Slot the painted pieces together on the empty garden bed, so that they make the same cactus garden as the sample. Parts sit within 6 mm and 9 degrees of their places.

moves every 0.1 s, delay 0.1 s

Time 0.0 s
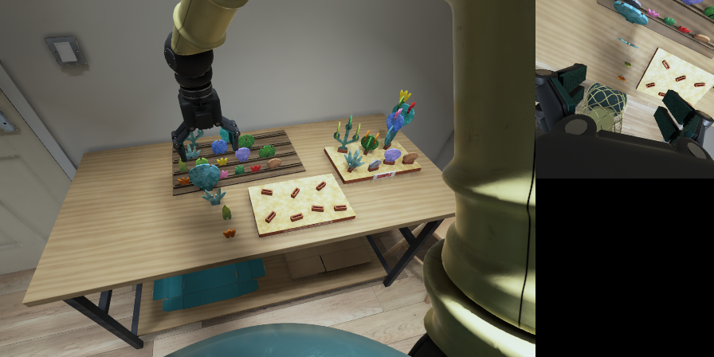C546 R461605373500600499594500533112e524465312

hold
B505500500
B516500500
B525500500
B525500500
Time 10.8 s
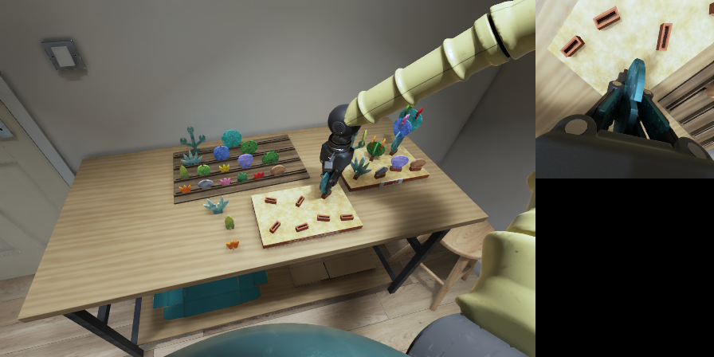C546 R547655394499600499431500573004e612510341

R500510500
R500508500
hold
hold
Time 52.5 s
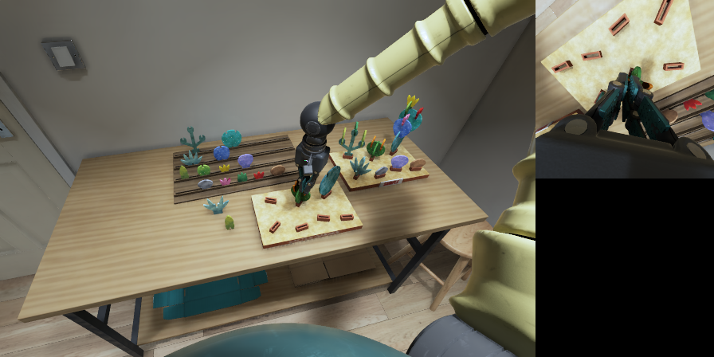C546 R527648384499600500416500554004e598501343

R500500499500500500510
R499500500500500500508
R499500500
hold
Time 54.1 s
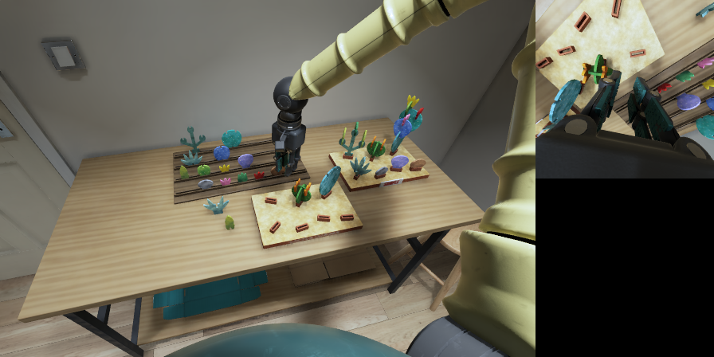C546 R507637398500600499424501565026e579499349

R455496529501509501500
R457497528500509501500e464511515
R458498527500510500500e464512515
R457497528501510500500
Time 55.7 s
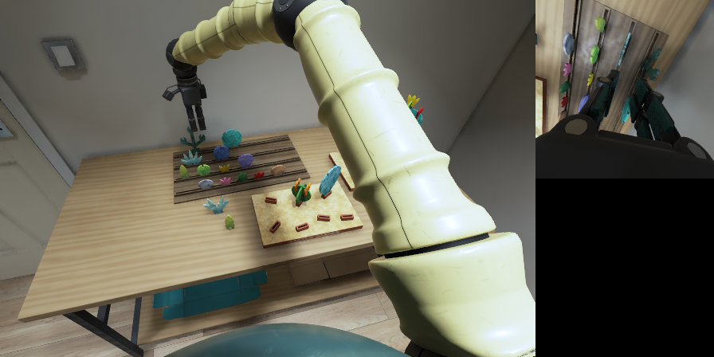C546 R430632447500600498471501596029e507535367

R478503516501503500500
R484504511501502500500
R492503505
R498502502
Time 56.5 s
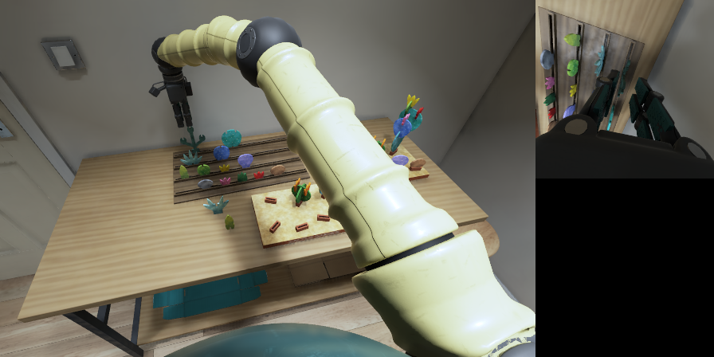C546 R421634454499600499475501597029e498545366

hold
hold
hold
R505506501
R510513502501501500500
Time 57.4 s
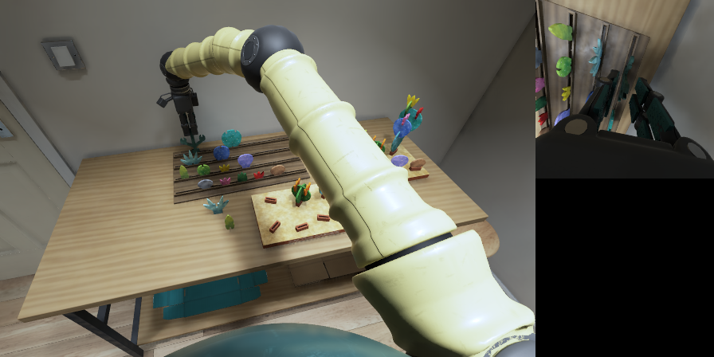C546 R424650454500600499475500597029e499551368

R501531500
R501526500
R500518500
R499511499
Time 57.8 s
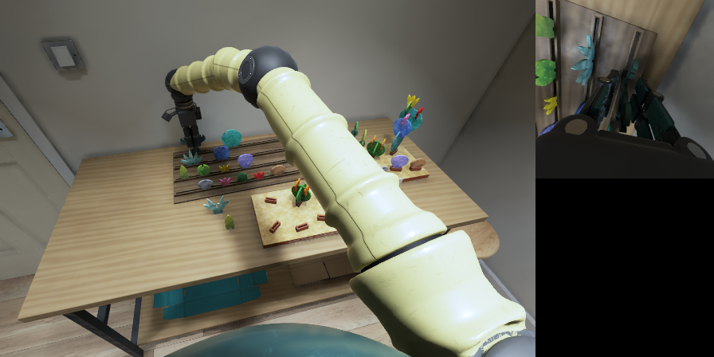C546 R424660454500600499475500597029e498559369

R499504500
hold
hold
R500500499500500500471
hold
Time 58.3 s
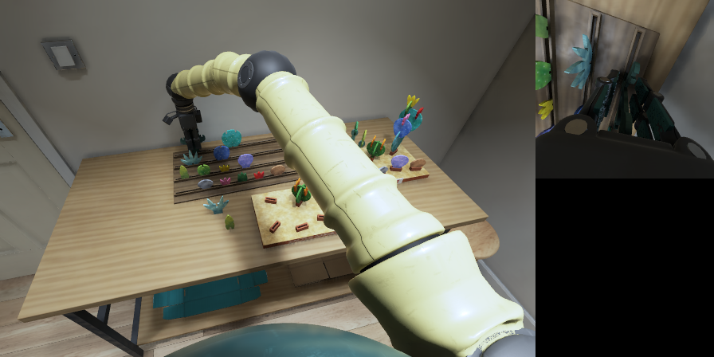C546 R424661454500600500475500597029e497559369

R500499500
hold
hold
hold
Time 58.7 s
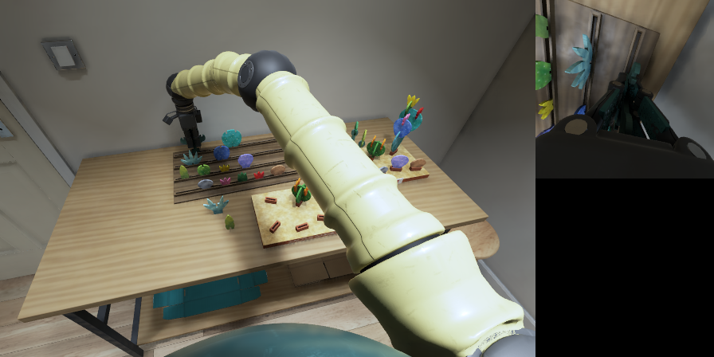C546 R424661454500600500475500597004e497559369

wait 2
R500496500
R500491499e504495501
R500483499e506489500
R502475498500501500500e506482499
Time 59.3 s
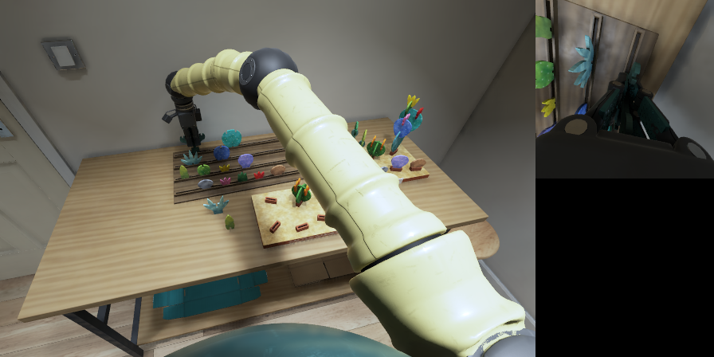C546 R424656454499600500475500597004e499557369

R507468494500503500500e512469498
R513465488500504500500e519460498
R522466480499505500500
R530474472499506500500
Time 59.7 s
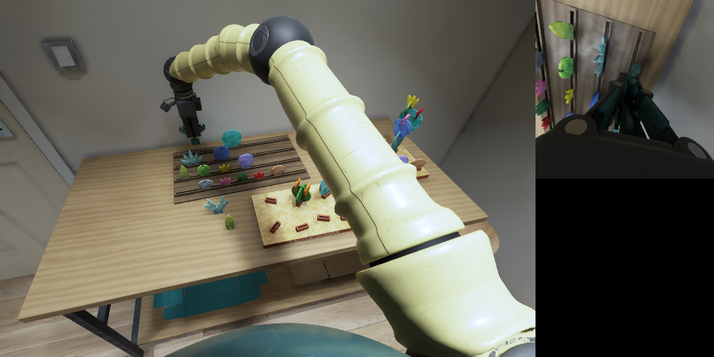C546 R430643449499600501481499598004e507539368

R535484467499506500500
R538493464499507500500
R540500463499508500500
R540503462498508499500
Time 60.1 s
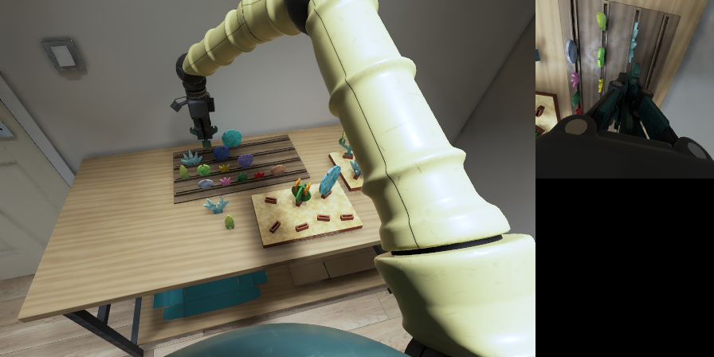C546 R448639432499600501493499600004e522518363

R540506463498508499500
R539507464499508500500
R538507464499507500500e525475488
R538506465499507499500e522477488
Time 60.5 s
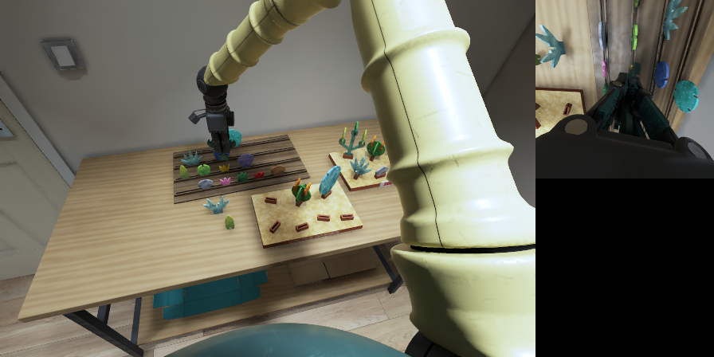C546 R463642418499600500503500600004e533505358

R539507464499508499500e520477486
R540507462499508500500
R540507462499507500500
R538507465499506499500
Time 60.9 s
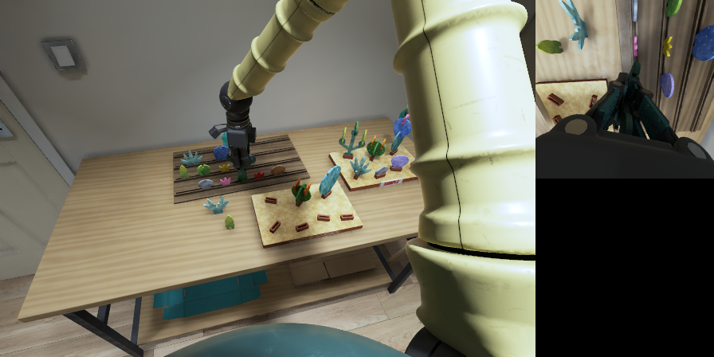C546 R480645402498600500514500599004e541495351

R533508469500505499500
R528509474500504499500
R521508480499503499500
R514507487
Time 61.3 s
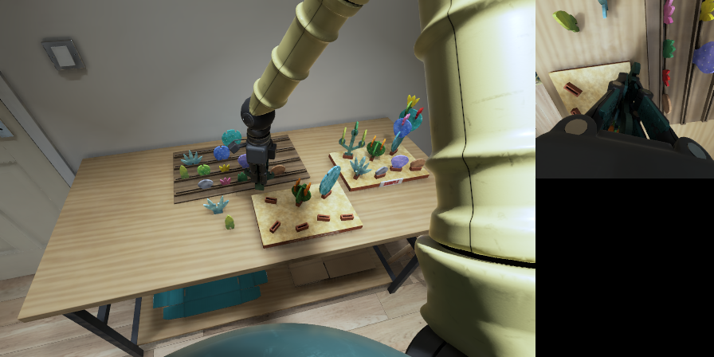C545 R493648390499600500521500598004e543490347

R507505494
R502503497
hold
hold
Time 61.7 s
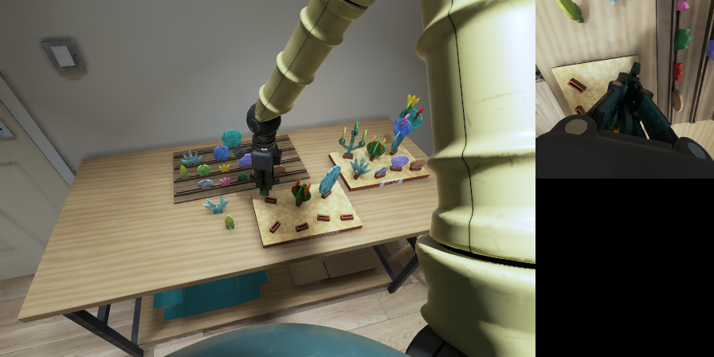C546 R495650388500600499521501598004e543490346

R500500500
hold
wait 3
R507500498
R513501497500501501500
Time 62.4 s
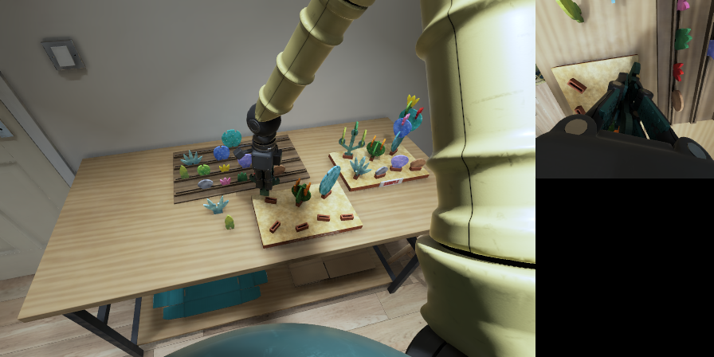C546 R496650388500600499521501598004e544490346

R513505497
R510510498
R505511499
R501508500
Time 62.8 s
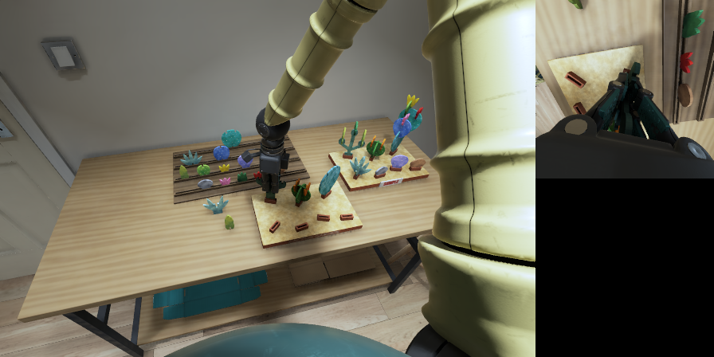C546 R500653387499600499522501598004e546491347

R500504499
R500502500
hold
hold
R500505500
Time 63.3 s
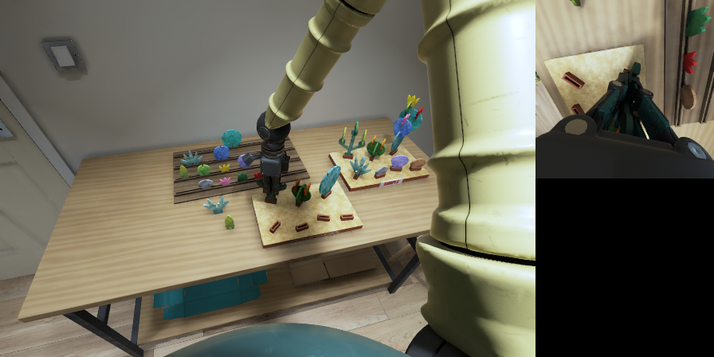C546 R500655387499600499522501598004e545492348

R500510500
R500508500
hold
hold
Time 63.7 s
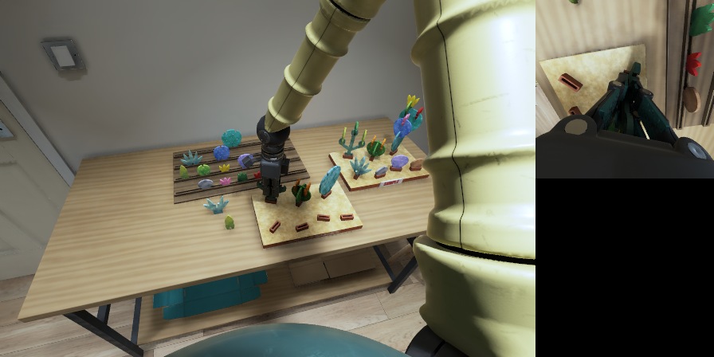C546 R500657387499600499522501598004e544494350

R500501500500500500512
hold
hold
hold
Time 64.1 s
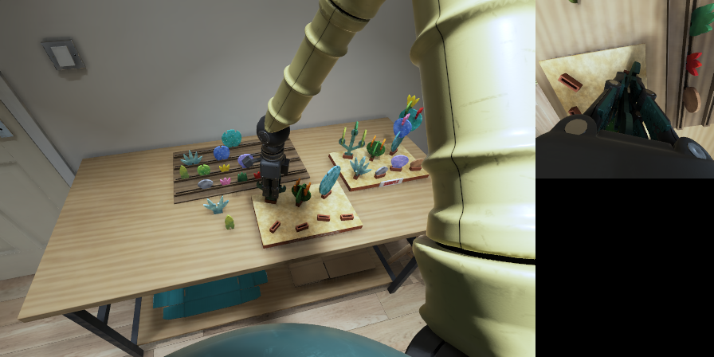C546 R500658387499600499522501598018e544494350

hold
hold
hold
hold
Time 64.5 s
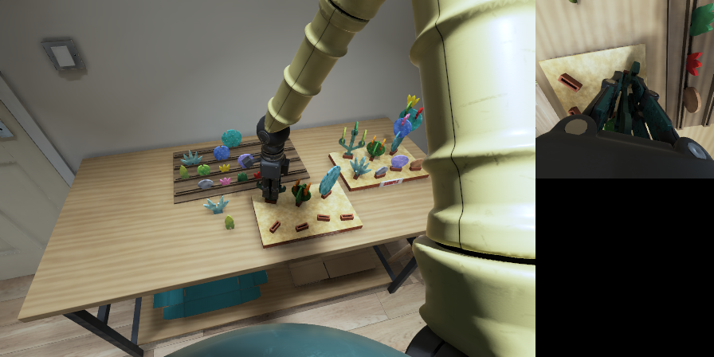C546 R500657387499600499522501598018e544494350

R500495499
R500490499
R500481500
R499472500e518486488
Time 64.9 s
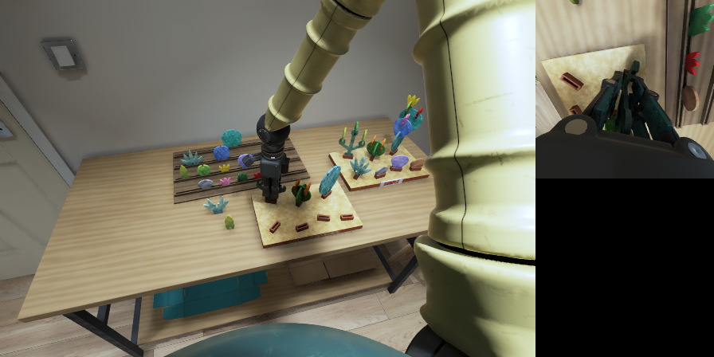C546 R500653387499600499522501598018e546491347

R499462499
R499456499
R496455497500499500500
R490461493500496500508
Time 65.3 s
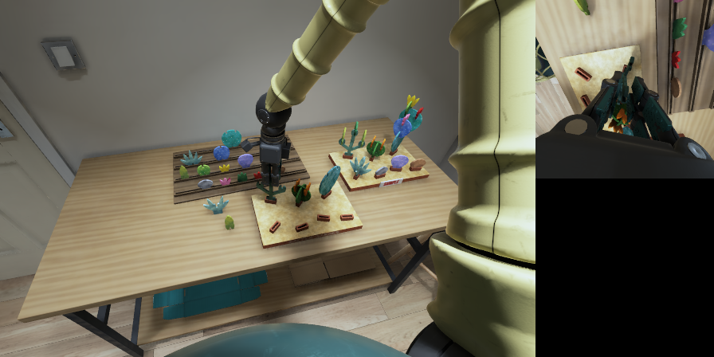C546 R499635387499600500521500598018e555482338

R477481485499492500500
R464503477499489499510
R459520474500486499500
R458526473501485500500
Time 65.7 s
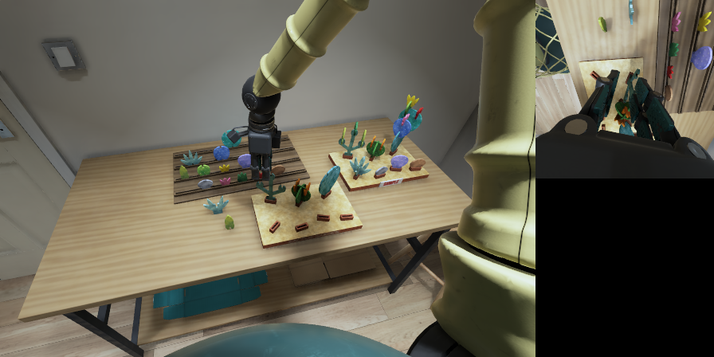C546 R488632379499600499508501600030e546480336

R462527474500485501500
R466527476500486501500
R470526480500488501500
R474523483500491500500e471513508
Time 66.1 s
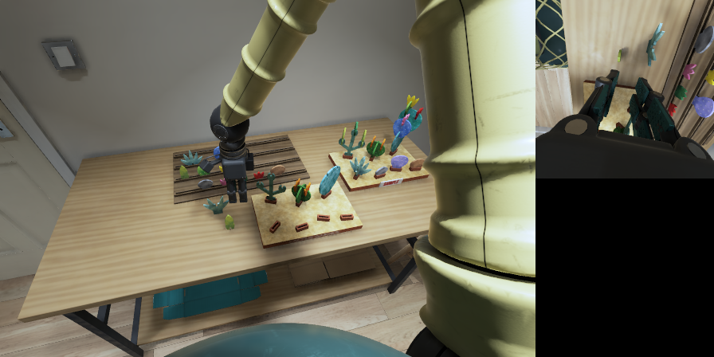C546 R471646368499600500484500599030e529486340

R482517488500494500500
R489513492500496501500
R494508496
R498504498
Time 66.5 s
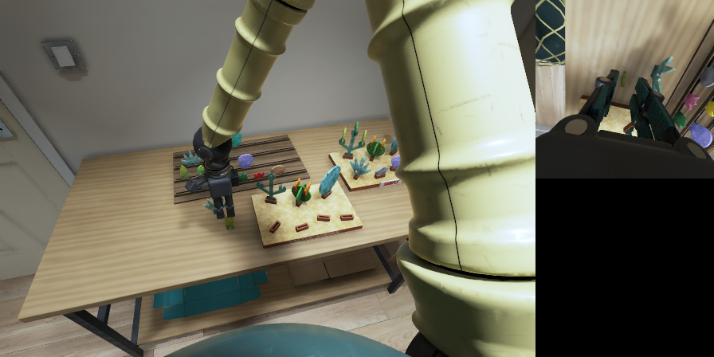C546 R465651364499600500478500598030e521489342

R500501500
R500500500
hold
hold
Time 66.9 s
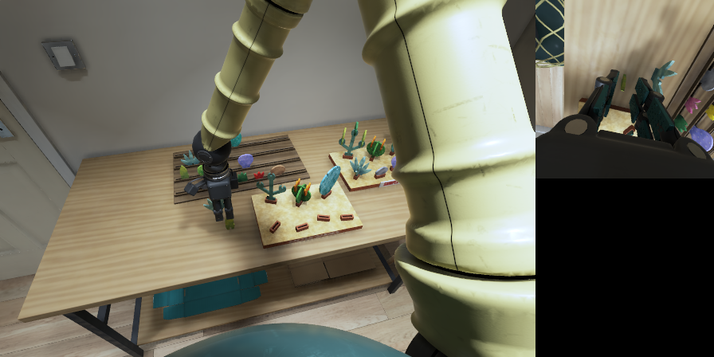C546 R465652364499600500478500598030e521489342

hold
R504505501
R508511502
R506519501500499499500
R503524501
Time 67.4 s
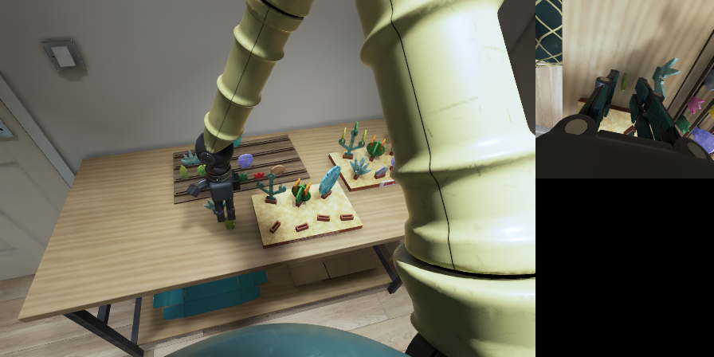C546 R467657364499600500478500597030e519492344

R501524500
R500519500
R500513499
R500508500
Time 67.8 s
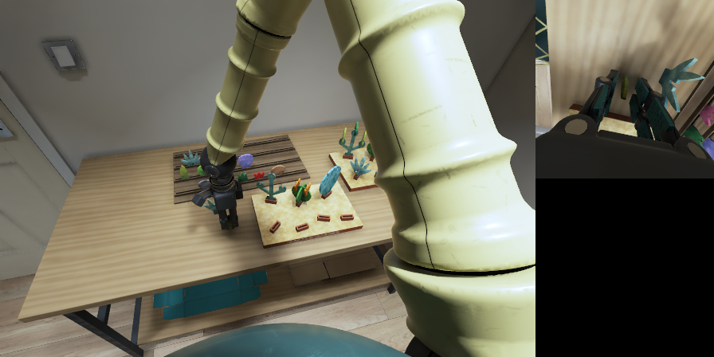C546 R468665364500600499477501597030e513497347

hold
hold
R500500499500500500470
R500500499
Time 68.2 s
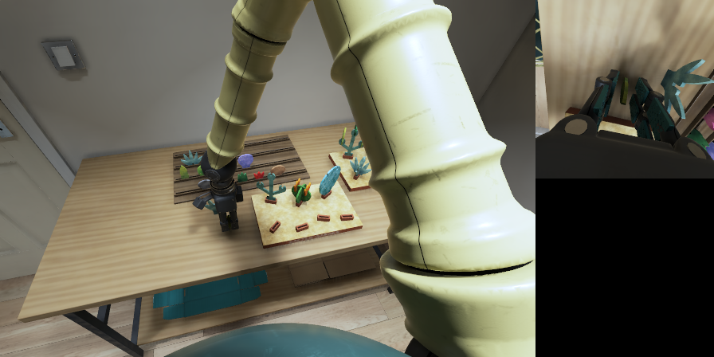C546 R468666365500600500477500597030e512498347

hold
hold
hold
hold
R500496500
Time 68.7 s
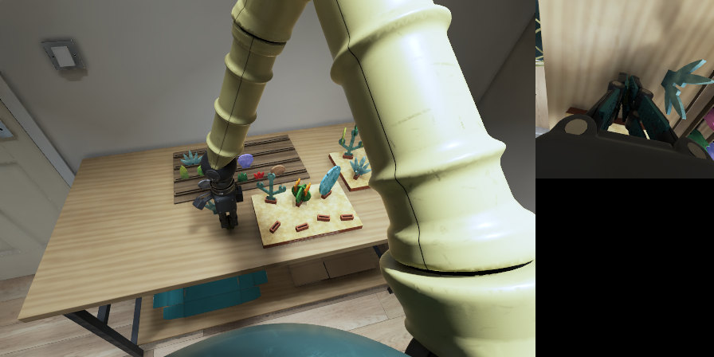C546 R468666364500600500477500597004e512498347

R500492500
R501487500500499500500
R502482501500497500500
R504478503500491500500
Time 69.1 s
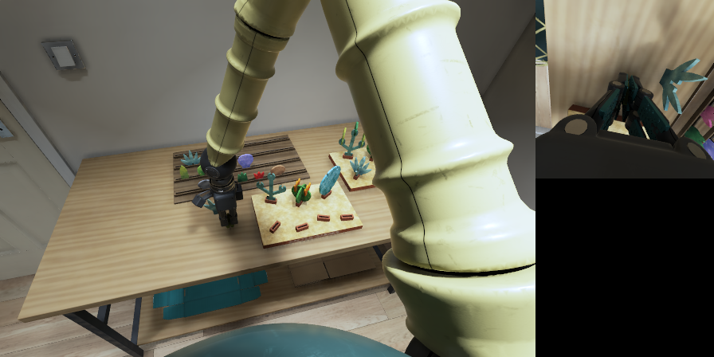C546 R468662364500600500476500597004e517495345

R506478505500486500500
R508480507500484500500
R509483508500483500500
R509485508500483500500
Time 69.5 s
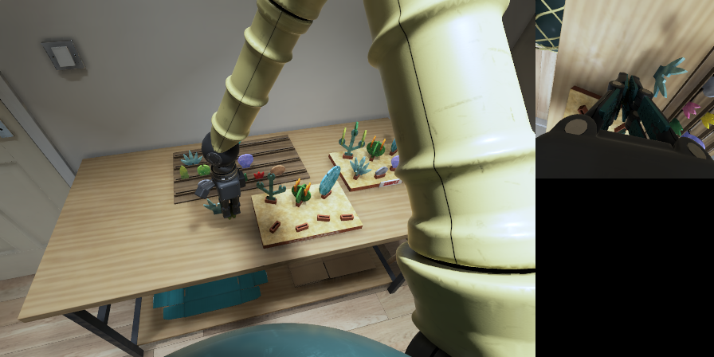C546 R471652367500600500453500588004e530492346

R509486508500483500500
R510487508500483500500
R510488508500483500500e532504505
R510488509500483500500e531504505
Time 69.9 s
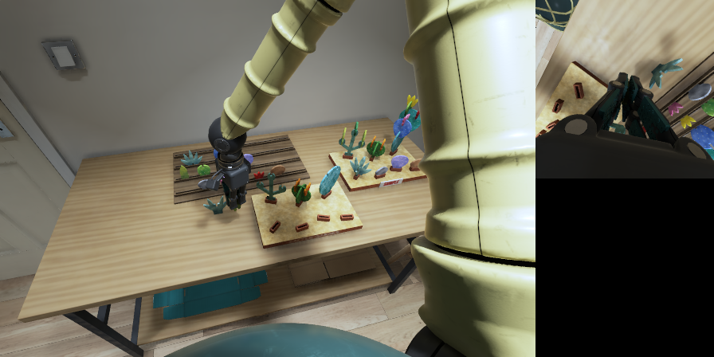C546 R476646371499600500432500573004e545492348

R511489509500484499500e529504504
R511489509500483499500e528505503
R511489509500483500500e529506502
R512488510500483500500e529505502
